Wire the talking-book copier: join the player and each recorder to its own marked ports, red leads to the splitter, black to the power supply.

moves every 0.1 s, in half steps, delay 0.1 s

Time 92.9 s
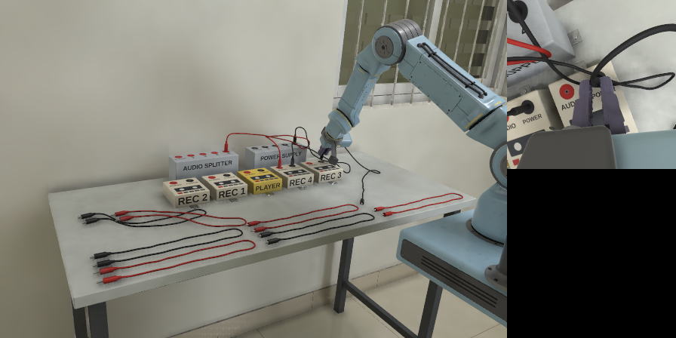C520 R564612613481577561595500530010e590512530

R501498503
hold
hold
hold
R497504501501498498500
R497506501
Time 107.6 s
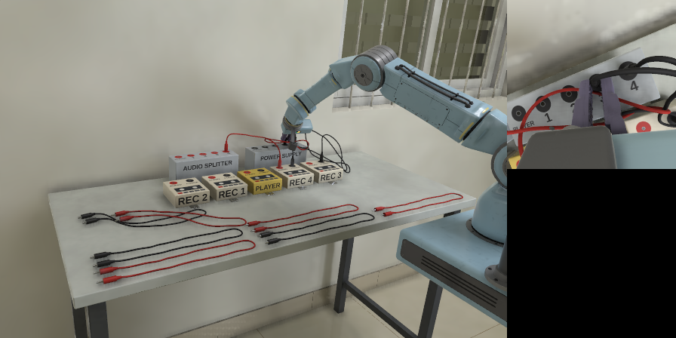C520 R531604625482576563595498530015e578528530

hold
R501500498
R501496494
R502486488498500499500
R505470478496502500500
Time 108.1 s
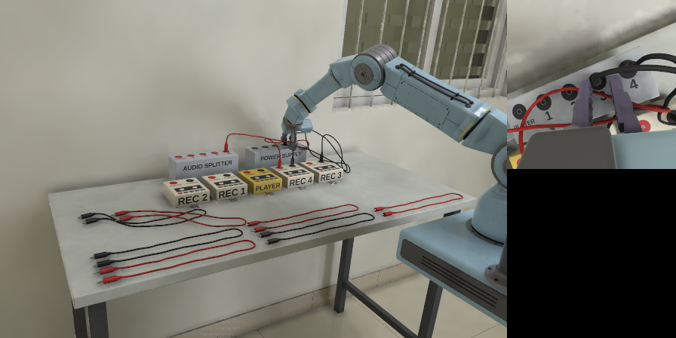C520 R531603624482576562595498530021e578528530

R511456467492508498500
R520446456486514497500
R533452448478520495500
R550462443469526494500
R562476436462532495500
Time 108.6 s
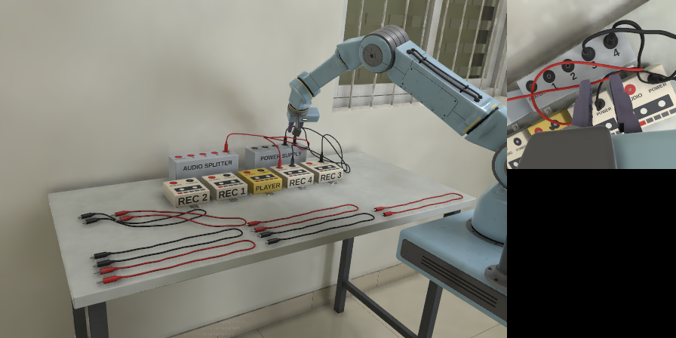C520 R537592613491584553598499518021e581516523

R572490430461534497500
R576500428460534498500
R580502425458536502500
R582502426457536504500
R580502425458536506500
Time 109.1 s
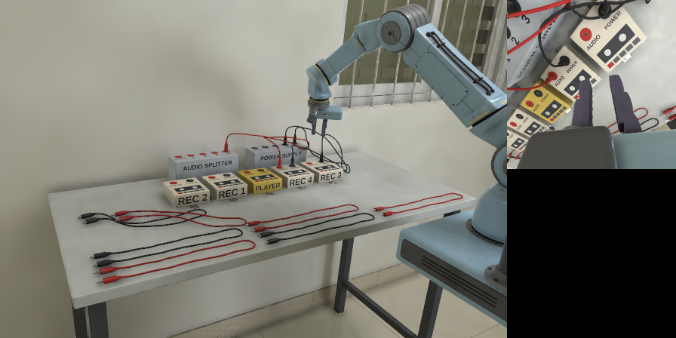C520 R559590592502599516599500483021e592501520

R574502427460534510500
R577502426459536512500
R577504426460536515500
R573510428462534516500
R571516429463534518500
